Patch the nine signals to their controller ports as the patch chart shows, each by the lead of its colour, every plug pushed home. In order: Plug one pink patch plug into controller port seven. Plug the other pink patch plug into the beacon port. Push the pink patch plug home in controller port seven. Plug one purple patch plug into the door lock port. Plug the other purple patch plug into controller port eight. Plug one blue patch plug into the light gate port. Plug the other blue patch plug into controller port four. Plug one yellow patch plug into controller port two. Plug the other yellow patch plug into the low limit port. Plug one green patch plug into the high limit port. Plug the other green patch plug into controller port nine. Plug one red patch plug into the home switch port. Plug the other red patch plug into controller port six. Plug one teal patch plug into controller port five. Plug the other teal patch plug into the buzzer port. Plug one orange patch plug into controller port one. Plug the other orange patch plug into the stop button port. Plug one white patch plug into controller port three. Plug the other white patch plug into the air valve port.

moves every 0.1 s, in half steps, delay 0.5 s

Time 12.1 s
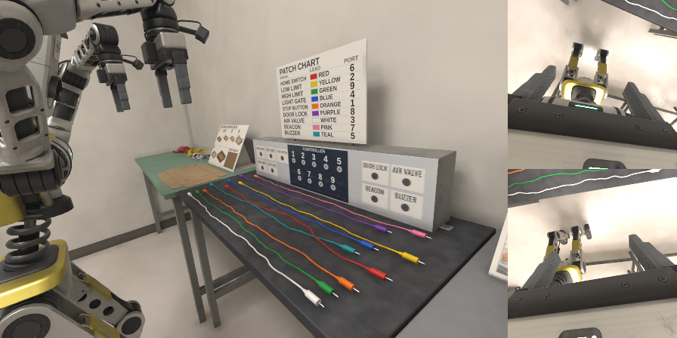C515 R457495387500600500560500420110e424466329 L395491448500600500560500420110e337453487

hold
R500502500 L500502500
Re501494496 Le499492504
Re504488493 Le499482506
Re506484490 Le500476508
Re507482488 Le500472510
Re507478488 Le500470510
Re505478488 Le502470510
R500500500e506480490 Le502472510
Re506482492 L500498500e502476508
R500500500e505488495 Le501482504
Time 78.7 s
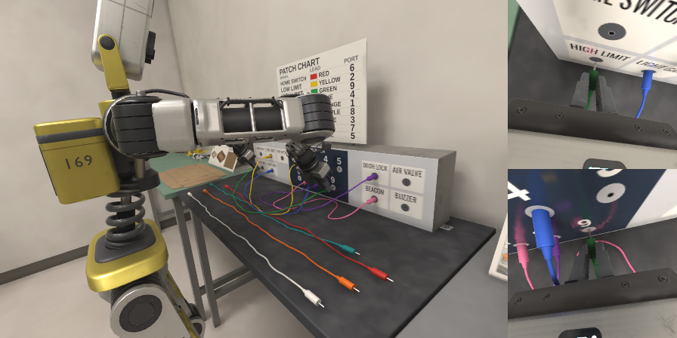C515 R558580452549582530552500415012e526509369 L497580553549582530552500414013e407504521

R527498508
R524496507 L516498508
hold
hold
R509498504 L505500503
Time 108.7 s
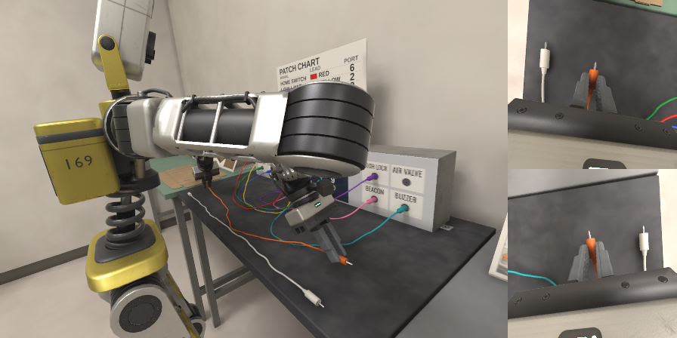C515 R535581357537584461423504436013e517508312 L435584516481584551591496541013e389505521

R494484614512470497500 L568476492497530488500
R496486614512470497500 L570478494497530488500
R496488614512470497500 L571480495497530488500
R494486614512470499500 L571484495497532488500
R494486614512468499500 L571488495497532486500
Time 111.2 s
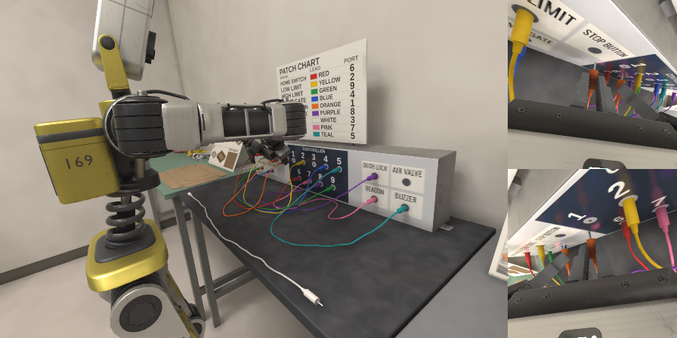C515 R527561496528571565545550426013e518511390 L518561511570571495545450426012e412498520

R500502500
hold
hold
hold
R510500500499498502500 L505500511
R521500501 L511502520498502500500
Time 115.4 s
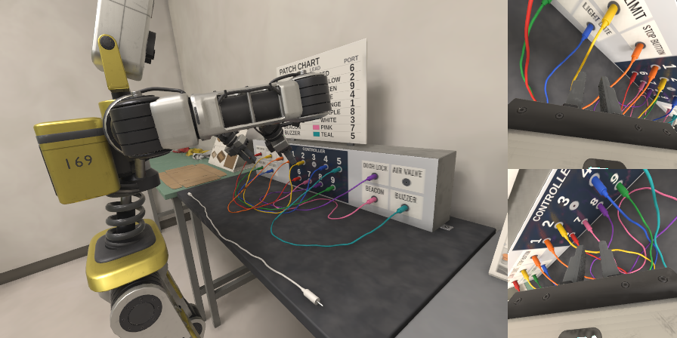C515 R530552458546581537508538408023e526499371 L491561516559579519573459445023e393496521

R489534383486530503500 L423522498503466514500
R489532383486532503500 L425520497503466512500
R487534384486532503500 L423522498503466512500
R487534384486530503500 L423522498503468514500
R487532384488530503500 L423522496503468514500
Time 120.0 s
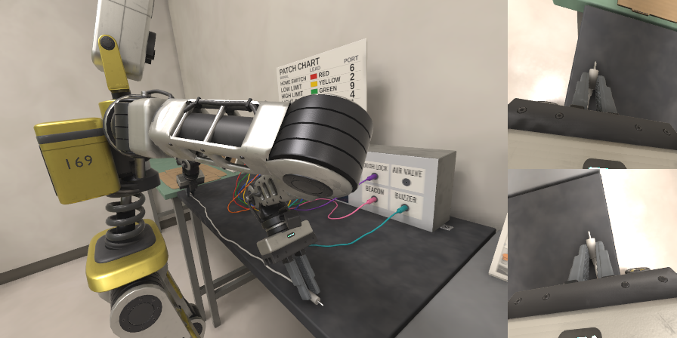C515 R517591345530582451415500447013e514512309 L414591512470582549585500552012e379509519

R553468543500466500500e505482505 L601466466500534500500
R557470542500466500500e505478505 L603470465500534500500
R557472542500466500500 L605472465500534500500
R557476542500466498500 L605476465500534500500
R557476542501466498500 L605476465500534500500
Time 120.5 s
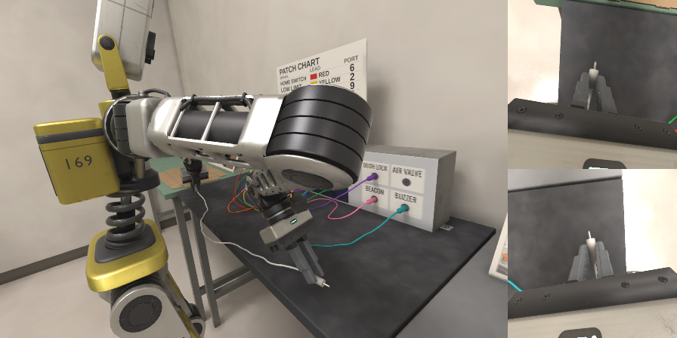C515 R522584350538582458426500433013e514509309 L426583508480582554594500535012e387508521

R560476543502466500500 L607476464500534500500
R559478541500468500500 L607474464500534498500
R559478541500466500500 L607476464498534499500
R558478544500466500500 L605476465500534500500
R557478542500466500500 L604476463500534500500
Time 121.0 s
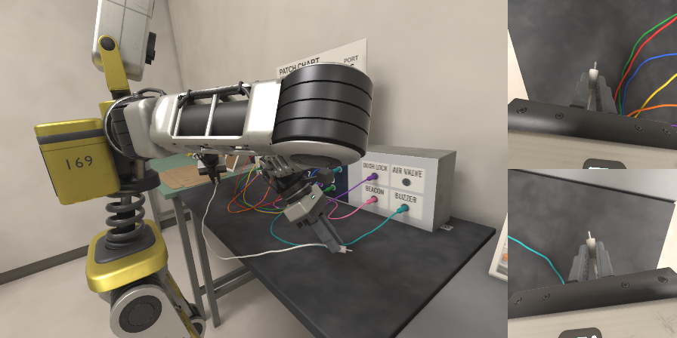C515 R537576361550582472451499413013e515505310 L453575498498582558600500504012e413504519

R558480544502466500500e504486507 L604476463500534498500
R558480544502466500500e507484511 L605474465500534498500e547482466
R557478542500466500500 L604474463500534498500
R557482542500466500500 L606476462500534498500
R558484544502466500500 L606480462500534500500
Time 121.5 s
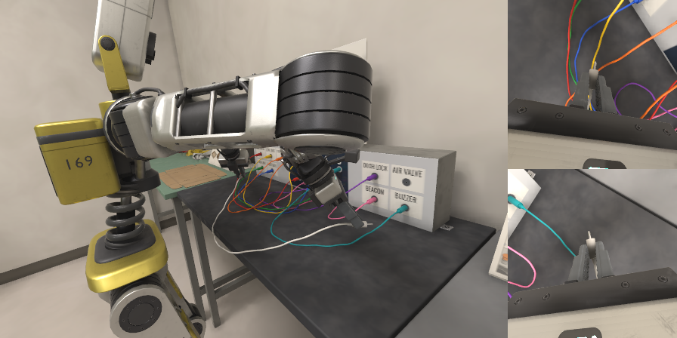C515 R551570371556582487478500403013e516502311 L479569489514582555597500476012e432500512

R558482544502468500500 L607482464500534500500
R557484542500468498500 L607486466500534498500
R553488541500466498500 L602496470500534498500
R548494536500466500500 L591504476500534498500
R538498528500470500500 L569514486500530498500
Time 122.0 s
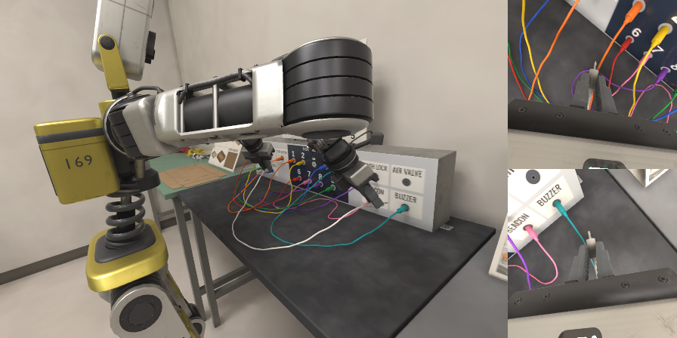C515 R569565384557582507512500401013e518499314 L510562478532582548583500444012e445497502

R525500521500476500500 L544520496500524498500
R513500511500486498500 L519516502500514500500
L504508501
hold
hold
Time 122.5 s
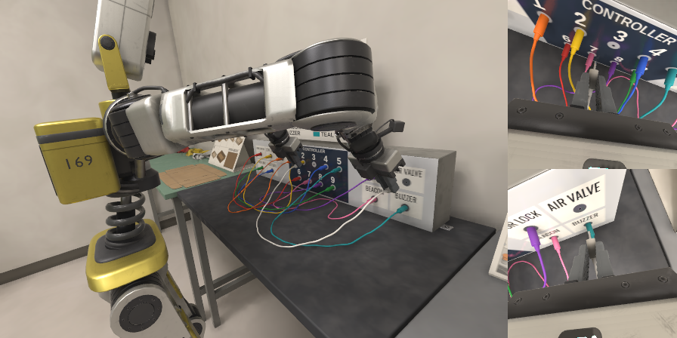C515 R583561395552582524542500409013e521498321 L538559469545582535562500421012e456498491

hold
hold
hold
R500500498 L498500500
R500500498500500502500
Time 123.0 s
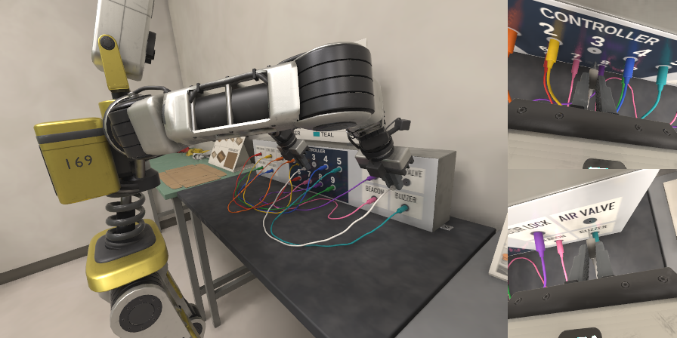C515 R587561398549582530552499415013e522498323 L544562468549582530552500415012e457501489

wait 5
R511500502501500498500 L504496507499500502500
R522498505e506492515 L508494517497500503500
R520498508e506492517 L512496516
R516498508 L511500512
R512500507 L512500507
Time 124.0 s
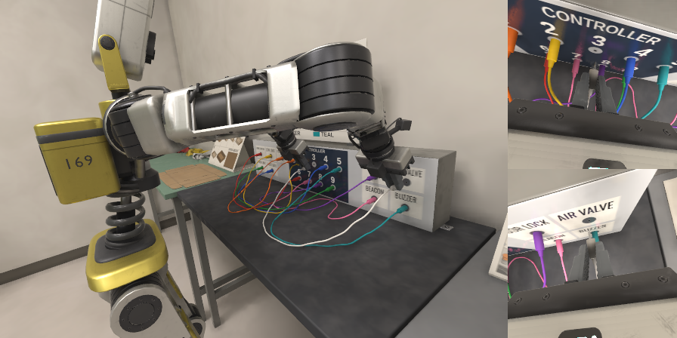C515 R587561398549582530552500415013e522498323 L544562468549582530552500415012e457501489

R514498507 L514500507
R519498510 L517500512
R524498513 L519498518
R526498514 L522498522
R528498514 L520500522
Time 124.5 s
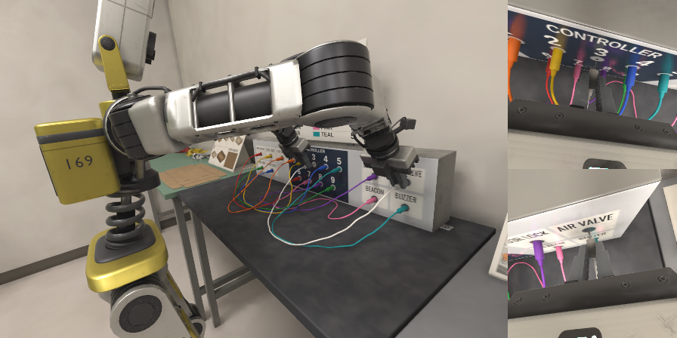C515 R591561399549582530552500415013e523497326 L546561471548583529552500415012e457501489

R524498513 L520500522503500497500
hold
hold
hold
R509500504 L503500505
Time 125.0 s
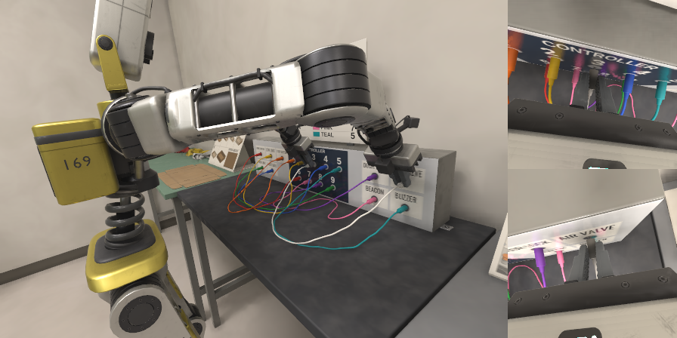C515 R594561401548582530552500415013e525498330 L548561473547584528552500414012e459502487

R497500497 L495502497
R495500497
L495500497
R498500499
R497500497 L495500497
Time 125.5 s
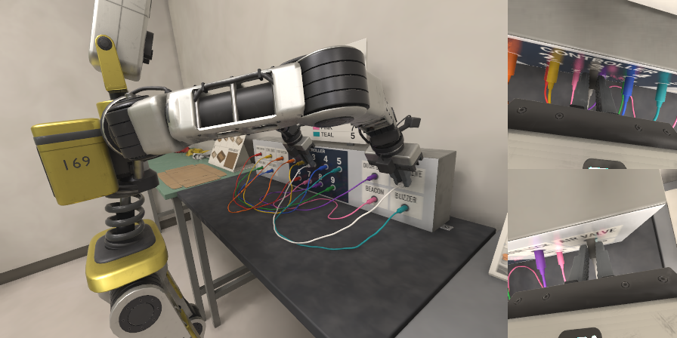C515 R594561401547583529552500415013e525498331 L549561473547584527551500414012e459502487

R497500497500500500510 L495500497500500502510
hold
R498498499
L500502500498498500500
R498500500 L498500499
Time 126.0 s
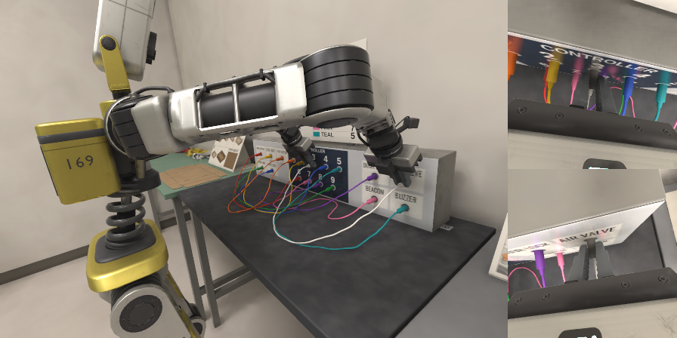C515 R594561401550581530552500415013e524498328 L549561473548583529551500414012e459502488

R487492491 L486492493500500500500
R475482479 L470480487
R462472468 L452472481
R453466458500500500540 L442466479500500500540
R451464448500500500540 L432466481500500500540
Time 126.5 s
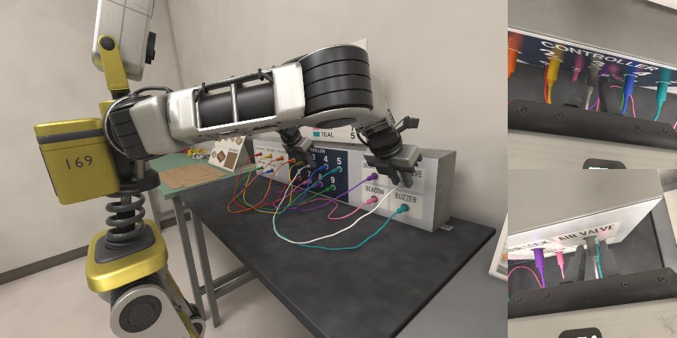C515 R593561400550581530552500415023e524498328 L549561473547583529552500415022e459502487

R453466441500500500536 L426466485500500500539
R459470440 L428468490
R464474443 L433474495
R472480453 L446482496
R482488467 L463488499
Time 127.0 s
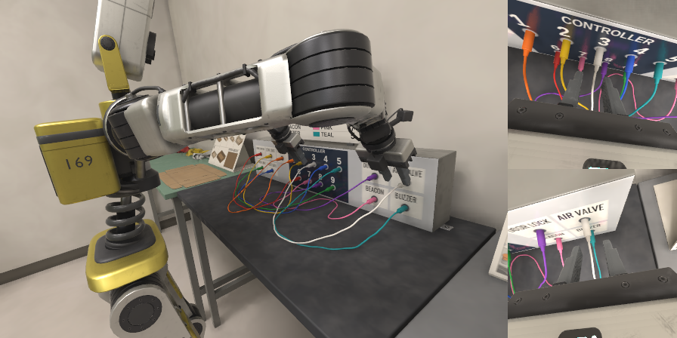C515 R584555392550581530552500415050e520496318 L537555469548583529552500414046e454497493

R492494483 L482494500
hold
hold
hold
hold
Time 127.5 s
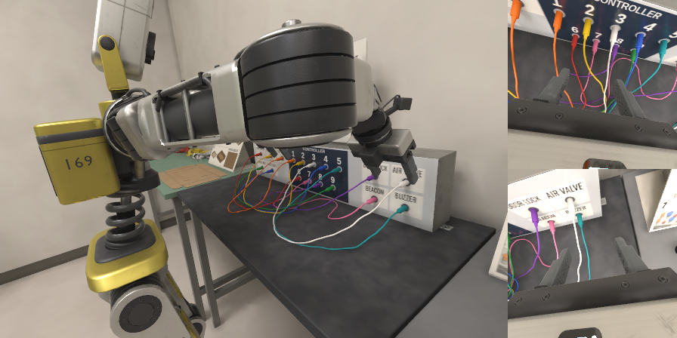C515 R574548378550581530552500415070e509498302 L520548466548583529551500414070e445490501

hold
hold
hold
hold
hold
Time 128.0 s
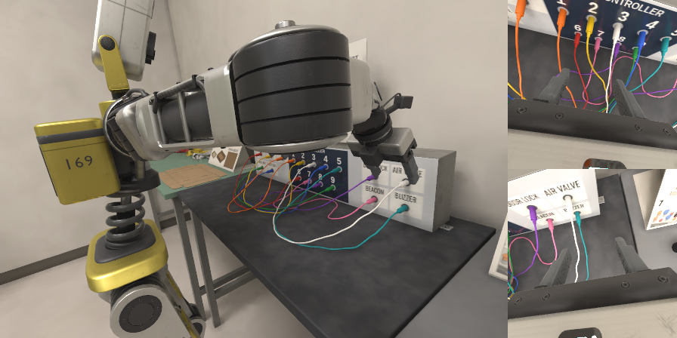C515 R574547377550581530552500415070e507499300 L519548467548583529552500414070e444490502

hold
hold
hold
hold
hold
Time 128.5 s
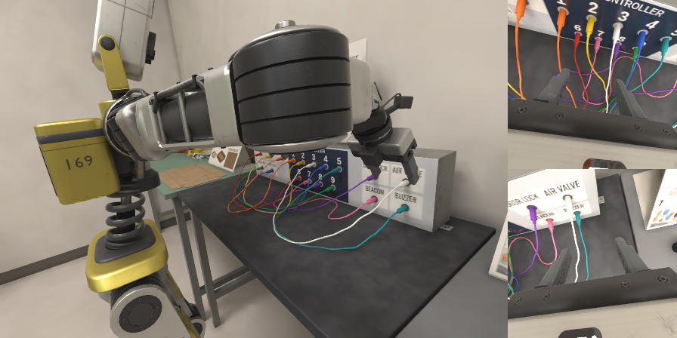C515 R574547377550581530552500414070e507499300 L519548466548583529552500414070e444490502

done
